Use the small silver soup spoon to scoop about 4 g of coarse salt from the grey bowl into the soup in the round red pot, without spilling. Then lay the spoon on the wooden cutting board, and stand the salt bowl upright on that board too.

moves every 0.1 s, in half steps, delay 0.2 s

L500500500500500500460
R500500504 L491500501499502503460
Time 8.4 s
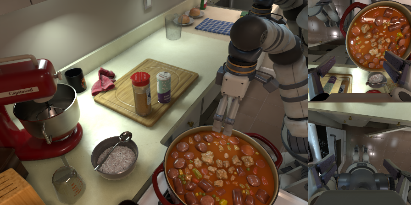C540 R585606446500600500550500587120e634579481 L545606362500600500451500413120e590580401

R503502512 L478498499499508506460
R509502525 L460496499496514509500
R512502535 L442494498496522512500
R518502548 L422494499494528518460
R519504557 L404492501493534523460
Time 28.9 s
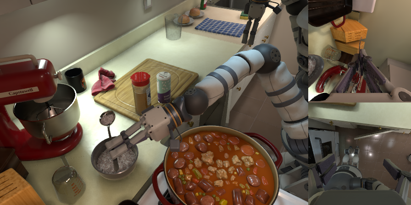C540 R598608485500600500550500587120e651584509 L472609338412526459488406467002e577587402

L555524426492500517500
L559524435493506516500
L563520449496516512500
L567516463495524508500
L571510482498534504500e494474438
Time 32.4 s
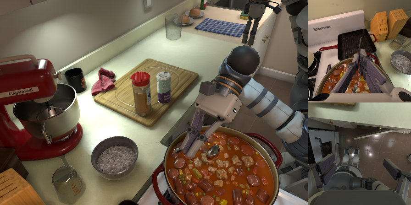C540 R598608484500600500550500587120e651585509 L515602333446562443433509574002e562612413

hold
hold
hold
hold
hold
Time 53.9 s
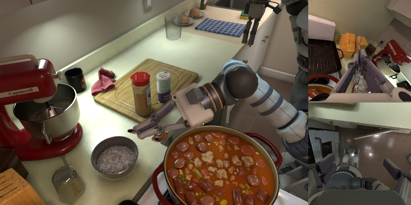C540 R598608484500600500550500587120e651585509 L485589338405526482469443576002e561604405

L419458532544516555500
L421462544547514549500
L425464558553510540500
L431468571558506532500
L437472588562502525500
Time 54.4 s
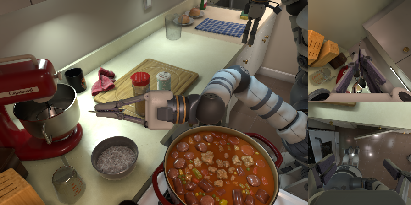C540 R598608484500600500550500587120e651585510 L467580345401490497506416554002e559604402

L443476601567500517500
L448482613571502508500
L455488617567504501500
L467496624561506495500
L479502629552510493500
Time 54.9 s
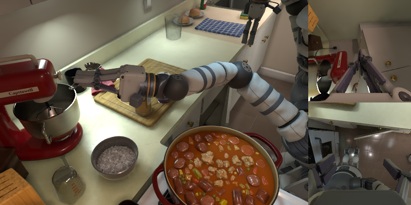C540 R598608484500600500550500587120e651585509 L451574370403479488521402497002e564603409

L491510633541514491500
L499518635533520489500
L511528635522524486500
L519536637514528484500
L526544637508532483500
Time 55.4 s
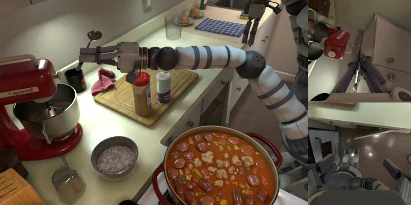C540 R598608484500600500550500587120e651585509 L449577402401490495511408463002e572594409

L527548638506534482500
L532552635503532482500
L535554632497532480500
L542560627492530479500
L548564619487530480500
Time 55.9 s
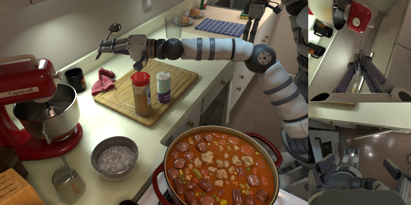C540 R598608485500600500550500587120e651585509 L456589435402504519489409460002e578590408

L555572612480530479500
L559578607476528480500
L567582600468526480500
L571588595463526478500
L573592591461526479500
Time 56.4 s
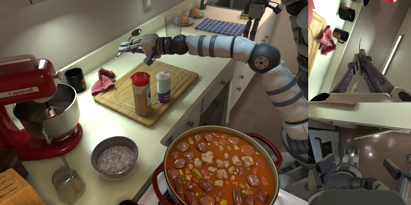C540 R598608484500600500550500587120e651585509 L467603460409522536469408477002e577587404

L575594590458526479500
L574596588458526479500
L573596587458524479500
L561596575463522483500
L550596565466520483500
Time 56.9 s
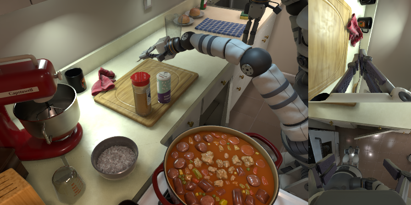C540 R598608484500600500550500587120e651585509 L487627484425552541452415519002e572594407

L533592553473518486500
L524586542479514489500
L511576529486510492500
L502564518490506495500
L494552509
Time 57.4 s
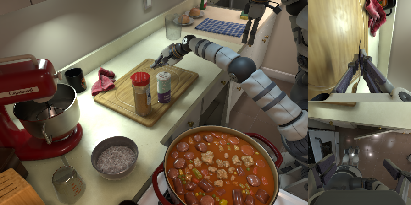C540 R598608485500600500550500587120e651585509 L495648496436568537447427543002e569608418

L489540502
L493524500
L497514499500500500510
L498506501
hold
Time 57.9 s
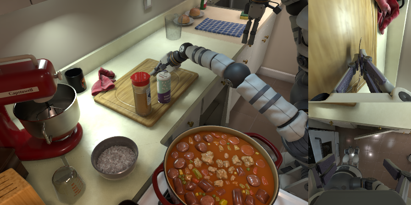C540 R598608484500600500550500587120e651585509 L494657497438569536447429546002e567613420

hold
hold
hold
hold
hold
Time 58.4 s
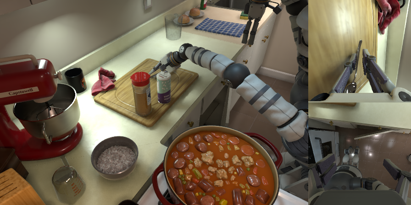C540 R598608484500600500550500587120e651585509 L494658497438569536447429546016e567614421

hold
L505494497
L508486495
L511472495503500501500
L512460497
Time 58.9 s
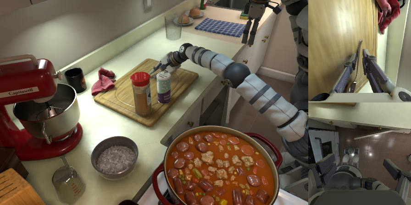C540 R598608485500600500550500587120e651585509 L494656497438569536447429546016e567612420

L510444494508496502500e508464483
L508432486511490503514e508460479
L496420472515484502500
L487414456517478501500
L472412435522472501500
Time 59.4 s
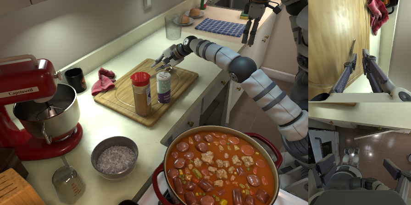C540 R598608485500600500550500587120e651585509 L496642494434565538446425537016e570603415

L463414417524466501500
L454416399524462501500
L450418390525460499500
L448420382525458499500
L447422380525456499500
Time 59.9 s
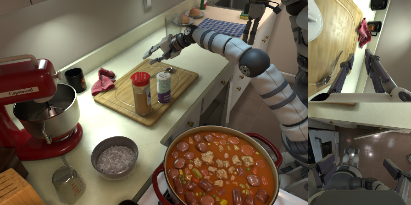C540 R598608484500600500550500587120e651585509 L488623476425559531441420509030e572593406

L449422381525456499500
L451426384525456499500
L453440383523456495500
L460464386522458491500
L469494385521458485500
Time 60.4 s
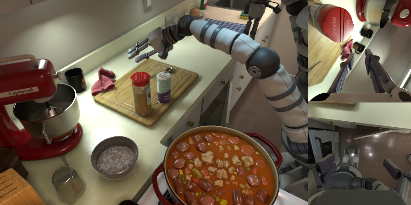C540 R598608484500600500550500587120e651585509 L475603445418555514444424467030e572586394

L478522389522458479500
L488552390523458472500e478506457
L496578394522458467500e477508451
L502598397521460466500
L504608401521460466500
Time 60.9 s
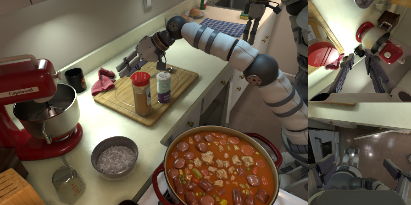C540 R598608484500600500550500587120e651584509 L470610417428569498449445435030e568587384

L503612406521462470500
L501606415519466474500
L501594426514470482500
L501578441513476487500
L501558460509482492500
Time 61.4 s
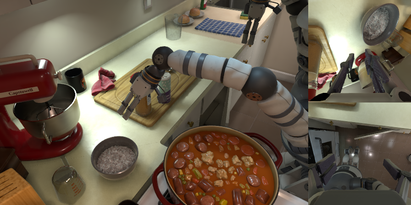C540 R598608484500600500550500587120e651584510 L470633397446584493460467415030e564589374

L499540472507488496500
L499522487
L500508496500498500500
hold
hold
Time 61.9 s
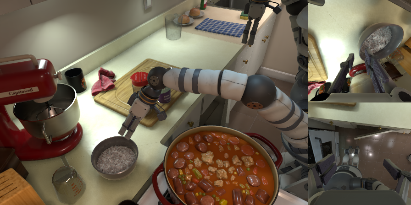C540 R598608484500600500550500587120e651584509 L470645389451587492469474408030e562591369

hold
hold
hold
hold
L498510497
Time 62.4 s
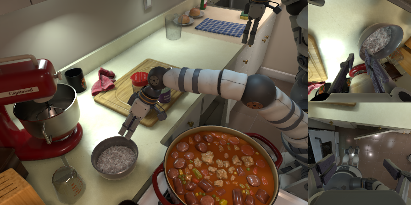C540 R598608484500600500550500587120e651584509 L470645389451587492469474409030e562591369

L497522495
L492536491
L486542492
L481546493
L478544495
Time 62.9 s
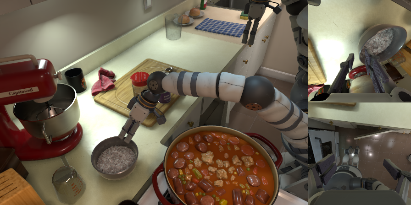C540 R598608484500600500550500587120e651584509 L469650388451587492469474409030e561592369

L481534496
L486522500500500500470
L493512500
hold
hold
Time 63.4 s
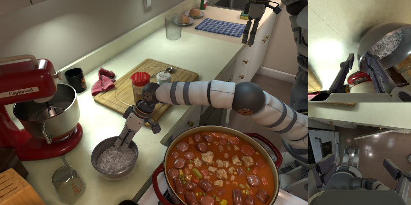C540 R598608484500600500550500587120e651584509 L465658387451587492469474409030e556598370

hold
hold
hold
L501492502
L502482503
